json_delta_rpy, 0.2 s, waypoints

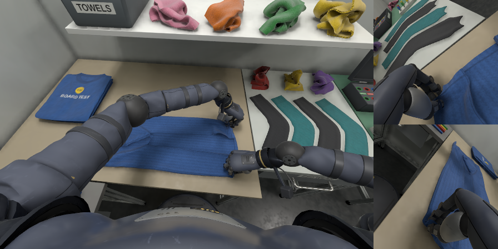R 278 -168 17, 1 6 -100, 5 100 6, 1, tips 14 36 125, 20 52 126, 4 51 125, -12 47 122, -28 49 109. L 501 -182 17, 1 6 -100, 5 100 6, 3, tips 14 -35 124, 23 -53 126, 3 -54 125, -13 -49 122, -27 -51 109. Base. Head 3 57. Camera 118 4 600, 54 3 -84, 5 -100 0

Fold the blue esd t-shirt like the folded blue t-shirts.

{"right": {"position": {"x": 0.4, "y": -1.4, "z": -2.4}, "rotation": {"roll": 0.0, "pitch": 0.0, "yaw": -0.2}, "grip": 0.00, "thumb": {"thumb_x": 5.4, "thumb_y": 36.8, "thumb_z": -18.4}, "index": {"index_x": -0.8, "index_y": -20.3, "index_z": -9.6}, "middle": {"middle_x": 1.0, "middle_y": -11.0, "middle_z": -5.0}, "ring": {"ring_x": 0.1, "ring_y": -0.1, "ring_z": -0.1}, "little": {"little_x": 0.1, "little_y": 0.7, "little_z": -0.1}}, "left": {"position": {"x": 0.1, "y": 0.5, "z": -3.9}, "rotation": {"roll": 0.0, "pitch": 0.3, "yaw": 0.0}, "grip": 0.00, "thumb": {"thumb_x": 4.9, "thumb_y": -35.9, "thumb_z": -16.9}, "index": {"index_x": -3.7, "index_y": 18.8, "index_z": -9.8}, "middle": {"middle_x": 0.8, "middle_y": 8.7, "middle_z": -4.0}, "ring": {"ring_x": 0.2, "ring_y": 1.3, "ring_z": 0.0}, "little": {"little_x": 0.3, "little_y": 0.4, "little_z": 0.0}}, "head": {"pan": 0.5, "tilt": 0.0}}
